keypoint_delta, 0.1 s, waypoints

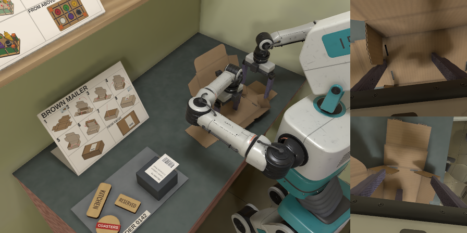R 372 1038 1137, 1 100 -3, 67 -3 -74, 128. L 234 1115 1040, -1 100 1, 74 0 67, 126. Base. Camera 1130, 0 74 68, 100 0 0

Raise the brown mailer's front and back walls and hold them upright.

R503517497506505495506494496 L497515500504501502498500494 B500500500
